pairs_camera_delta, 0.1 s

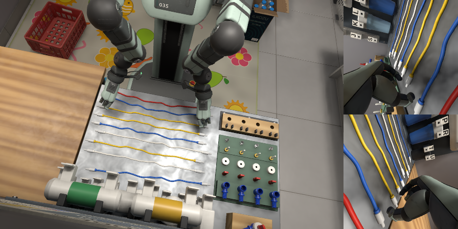R -267 -51 1007, -48 36 80, -15 87 -48, 17, tips 13 16 104, 14 55 92, 5 36 62, -8 34 56. L 136 27 1018, 28 50 82, 16 -86 48, 18, tips 13 -16 104, 15 -56 92, 5 -36 62, -8 -34 55. Base. Camera 956, 10 -39 -91

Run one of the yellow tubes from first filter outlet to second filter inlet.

R: position x=-6 y=+3 z=+0 rotation rx=+1.5 ry=-2.3 rz=+1.6 grip=+9 thumb thumb_x=+0 thumb_y=-8 thumb_z=-12 index index_x=-1 index_y=+0 index_z=+0 middle middle_x=+0 middle_y=+0 middle_z=+0 ring ring_x=+0 ring_y=+0 ring_z=+0 | L: position x=-1 y=+5 z=+0 rotation rx=+0.1 ry=+2.6 rz=-1.5 grip=+9 thumb thumb_x=+0 thumb_y=+8 thumb_z=-12 index index_x=-1 index_y=+0 index_z=+0 middle middle_x=+0 middle_y=+0 middle_z=+0 ring ring_x=-1 ring_y=+0 ring_z=+0 | base forward=+0 left=+0 turn_left=+0.0
